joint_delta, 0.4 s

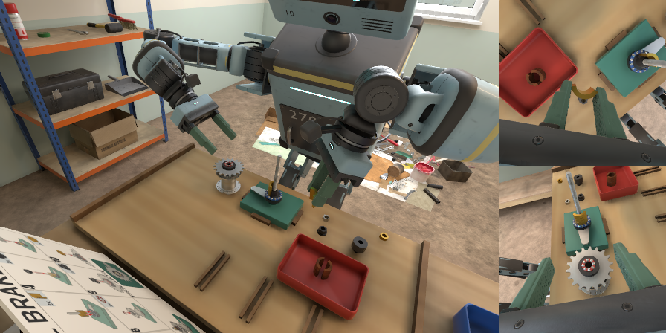R joints 132 69 -100 124 -43 46 -55, 417 -143 155, -2 84 -55, 100 2 0, 74. L joints 133 41 -85 115 -79 85 21, 466 122 160, 11 -20 -97, -81 -59 3, 28. Torso joints 360. Base. Camera 874 201 495, -70 -40 -59, -53 84 6

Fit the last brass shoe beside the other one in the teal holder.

R332557533449669497212500 L427464531565495425303473 B500500500
